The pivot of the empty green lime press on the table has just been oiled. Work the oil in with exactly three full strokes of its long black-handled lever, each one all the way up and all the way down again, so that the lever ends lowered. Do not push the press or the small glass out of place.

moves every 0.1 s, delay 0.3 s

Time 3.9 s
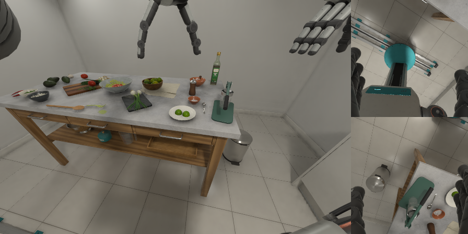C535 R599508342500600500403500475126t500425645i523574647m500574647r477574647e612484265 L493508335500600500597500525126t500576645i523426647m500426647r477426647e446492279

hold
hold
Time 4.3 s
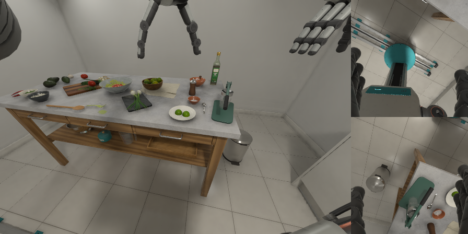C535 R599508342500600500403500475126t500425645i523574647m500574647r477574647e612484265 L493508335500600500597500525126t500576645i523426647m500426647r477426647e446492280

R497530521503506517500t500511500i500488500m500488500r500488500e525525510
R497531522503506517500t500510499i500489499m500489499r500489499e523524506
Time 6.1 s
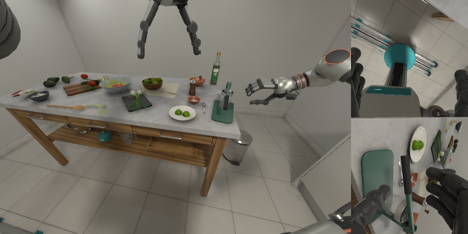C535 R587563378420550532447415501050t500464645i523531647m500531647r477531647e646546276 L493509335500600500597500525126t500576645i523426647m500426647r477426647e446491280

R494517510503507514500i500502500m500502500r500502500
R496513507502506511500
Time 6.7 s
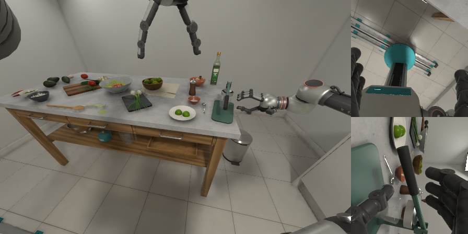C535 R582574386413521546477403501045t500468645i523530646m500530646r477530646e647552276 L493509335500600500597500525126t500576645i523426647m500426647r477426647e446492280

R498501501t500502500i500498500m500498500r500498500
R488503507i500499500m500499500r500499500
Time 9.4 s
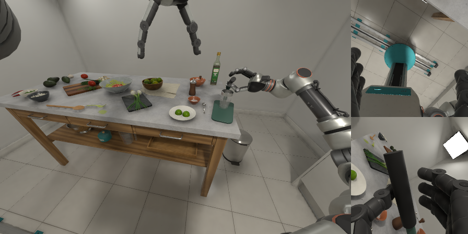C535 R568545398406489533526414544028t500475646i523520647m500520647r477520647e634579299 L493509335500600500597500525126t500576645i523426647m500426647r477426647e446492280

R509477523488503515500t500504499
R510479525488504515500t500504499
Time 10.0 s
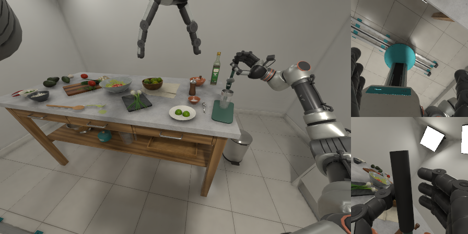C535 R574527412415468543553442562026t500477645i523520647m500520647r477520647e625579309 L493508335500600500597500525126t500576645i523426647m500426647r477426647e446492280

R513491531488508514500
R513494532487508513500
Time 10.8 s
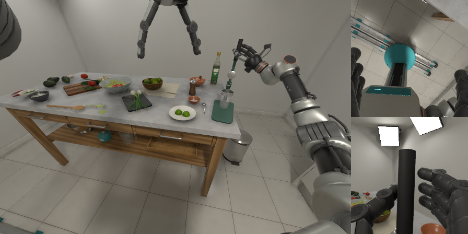C535 R585519441442460571579493561023t500479645i523520647m500520647r477520647e617571319 L493508335500600500597500525126t500576645i523426647m500426647r477426647e446492280

hold
hold
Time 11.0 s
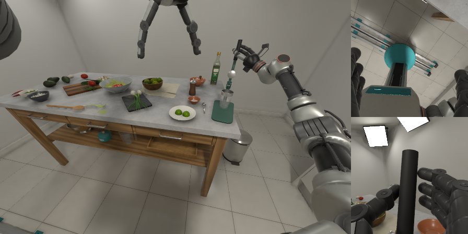C535 R587520446448461576582502557023t500480644i523520647m500520647r477520647e615568321 L493508335500600500597500525126t500576645i523426647m500426647r477426647e446492280

hold
hold
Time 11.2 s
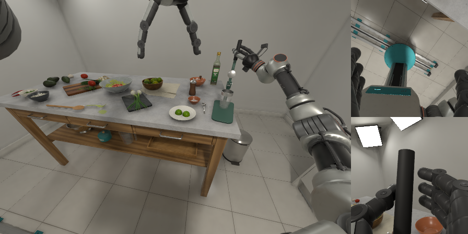C535 R589521450453463580584508554024t500479645i523520647m500520647r477520647e615567321 L493509335500600500597500525126t500576645i523426647m500426647r477426647e446492279

R494497486505496495500
R489494471511492491500
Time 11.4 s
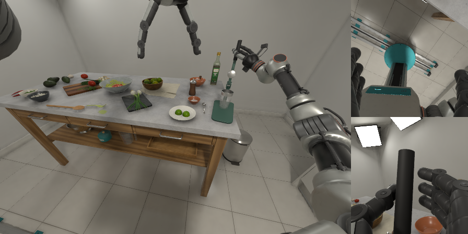C535 R589521450453463580584508553025t500478645i523520647m500520647r477520647e615567321 L493508335500600500597500525126t500576645i523426647m500426647r477426647e446492280

R488495465514491489500
R487498465514491488500
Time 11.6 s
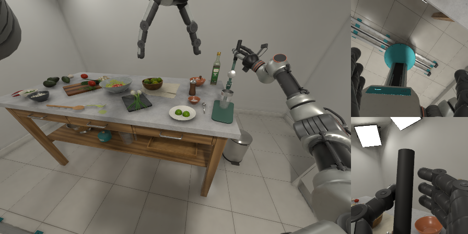C535 R589521450453463580584508553025t500478645i523520647m500520647r477520647e616567321 L493508335500600500597500525126t500576645i523426647m500426647r477426647e446492280

R486502466513491488500e508511491
R486505466513491488500
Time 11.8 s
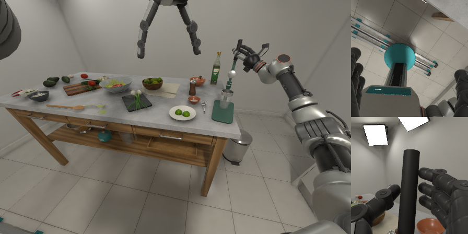C535 R586520443446461575582498558025t500478645i523521647m500520647r477520647e617570319 L493509335500600500597500525126t500576645i523426647m500426647r477426647e446492279

R487508466513492487500
R487511468513493486500
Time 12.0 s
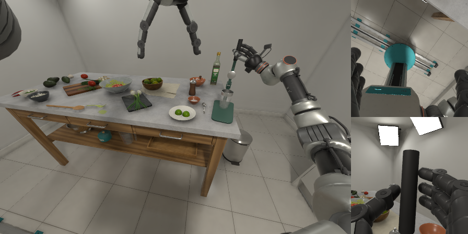C535 R583519436438459567577485562025t500478645i523521647m500520647r477520647e619574317 L493508335500600500597500525126t500576645i523426647m500426647r477426647e446492280

R488514470512493485500
R489516471512494485500
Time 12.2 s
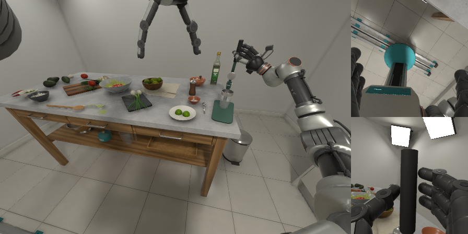C535 R580520428431459559572472564025t500478645i523521647m500520647r477520647e621576314 L493508335500600500597500525126t500576645i523426647m500426647r477426647e446492280

R489518472512495485500
R490520474512495485500e509503488
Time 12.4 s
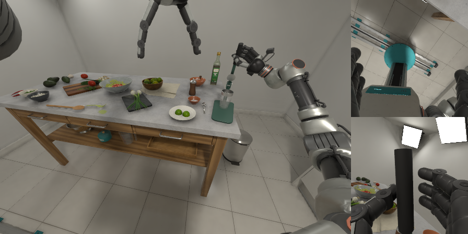C535 R577523421424461552565459564025t500478645i523521647m500520647r477520647e623579312 L493508335500600500597500525126t500576645i523426647m500426647r477426647e446492280

R491523476512496485500e509502489
R492525477512497484500t500501500e509503488
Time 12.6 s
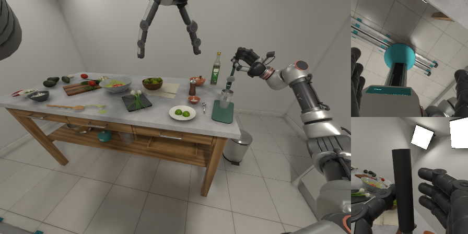C535 R575526414418466546557447562025t500478645i523521647m500520647r477520647e625580309 L493508335500600500597500525126t500576645i523426647m500426647r477426647e446492280

R493526479512497484500e509502488
R494527481512498484500e509501488
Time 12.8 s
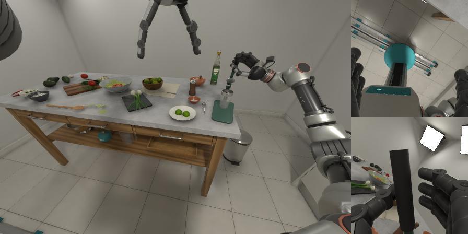C535 R572531409413471541549435558025t500477645i523521647m500520647r477520647e627581306 L493508335500600500597500525126t500576645i523426647m500426647r477426647e446492280

R495529484512499484500e509501487
R495530486512500485500e509500487
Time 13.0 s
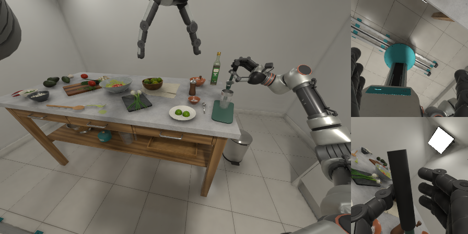C535 R570537404410478537540425553026t500477645i523521647m500520647r477520647e629582303 L493509335500600500597500525126t500576645i523426647m500426647r477426647e446492280

R496530489512501485500t500503500
R497530491512501484500t500503499
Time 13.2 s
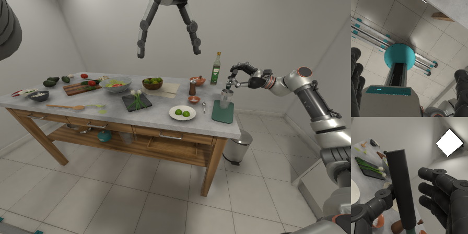C535 R569542400407486535530416546026t500477645i523521647m500520647r477520647e631582300 L493508335500600500597500525126t500576645i523426647m500426647r477426647e446492280

R498531493512502485500
R499532495512502485500t500503499
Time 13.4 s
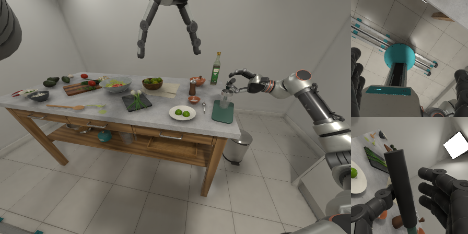C535 R568548397406492534522411540026t500477645i523521647m500520647r477520647e633582297 L493508335500600500597500525126t500576645i523426647m500426647r477426647e446492280

R500531497512503485500
R501531499512504486500e508496488
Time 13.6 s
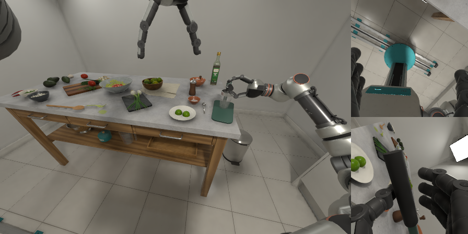C535 R566556395406501535510405529026t500477646i523521647m500520647r477520647e635583294 L493509335500600500597500525126t500576645i523426647m500426647r477426647e446492280

R501531502512504486500e507496489
R502528503512504487500e505498491
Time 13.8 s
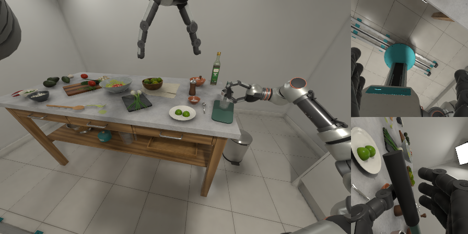C535 R566564394407508537499402520025t500478645i523521647m500520647r477520647e637583292 L493509335500600500597500525126t500576645i523426647m500426647r477426647e446492280

R501517502507503492500
hold
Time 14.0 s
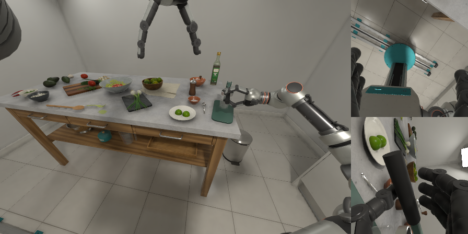C535 R566571394410514541489401510025t500478645i523521647m500520647r477520647e638583289 L493508335500600500597500525126t500576645i523426647m500426647r477426647e446492279

Rt500499500
R500500500500500500500
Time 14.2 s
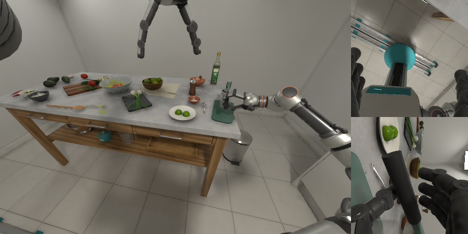C535 R566576394412518544482402504025t500478645i523521647m500520647r477520647e639582287 L493508335500600500597500525126t500576645i523426647m500426647r477426647e446492280

hold
hold
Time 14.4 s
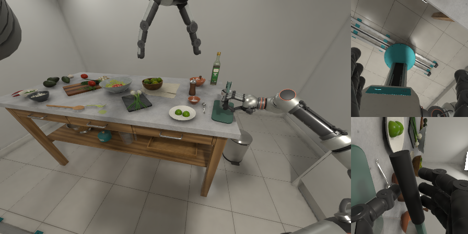C535 R567579395414520546477403500023t500479645i523521647m500520647r477521647e640582287 L493508335500600500597500525126t500576645i523426647m500426647r477426647e446492280

R500487498494498506500
R499474496489496511500
R499469497488495513500
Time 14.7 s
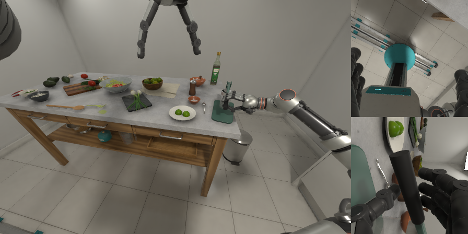C535 R567579395414520546477403500024t500479645i523521647m500520647r477521647e640582287 L493508335500600500597500525126t500576645i523426647m500426647r477426647e446492280

R499468499487496514500
R500467501487496515500
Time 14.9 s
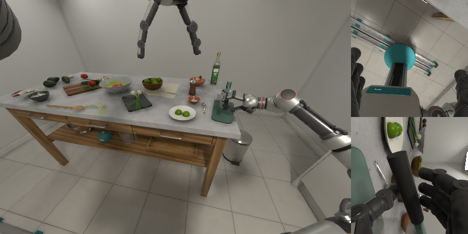C535 R567576394412519544481402503025t500478645i523521647m500520647r477521647e639582287 L493508335500600500597500525126t500576645i523426647m500426647r477426647e446492280

R501468503488497515500t500502500e493499513
R502469506488497515500e493498513
